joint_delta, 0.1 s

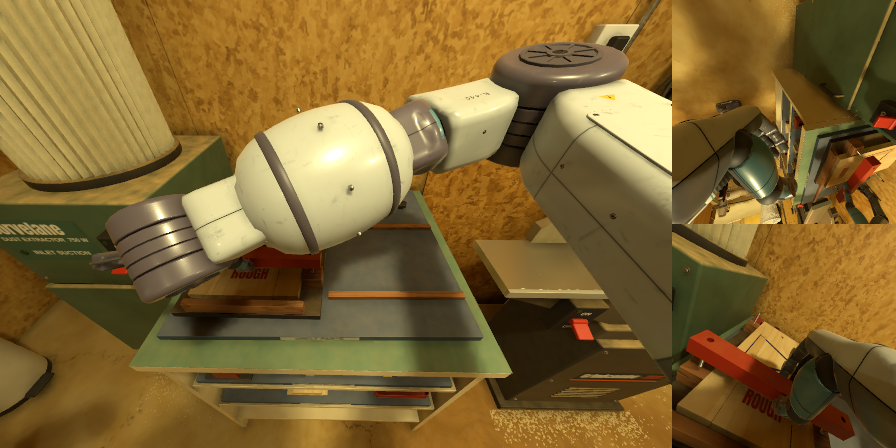R joints 136 8 -99 125 50 -101 118, 577 178 911, 23 0 -97, 97 -3 23, 29, tips 21 32 153, 29 81 154, 6 82 154. L joints 109 139 -98 130 146 -60 83, 296 474 912, 51 -86 0, 0 0 100, 45, tips 21 -25 153, 30 -90 154, 6 -90 155. Torso joints 301. Base. Head 0 40. Camera 257 0 1260, 77 0 -64, 0 -100 0

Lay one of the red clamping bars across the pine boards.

R490497485500485504509485t504534488i500479493m500490497 L500499497500499501499501t500500500i500499500m500500500 T502 B500500500 E500500
